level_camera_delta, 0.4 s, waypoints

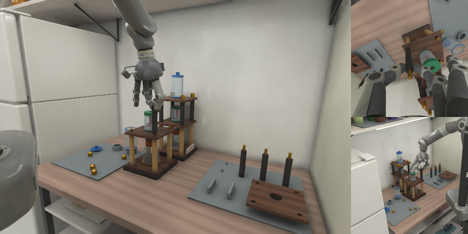R -80 118 746, 13 98 17, -60 -6 80, 15, tips 0 -21 175, 30 99 175, 0 17 177, -30 94 177. Base. Camera 417, 0 21 98, 100 -2 0

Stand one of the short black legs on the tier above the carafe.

R500511499500500500486t500526487i500500500m500460477r500501499 B500500500
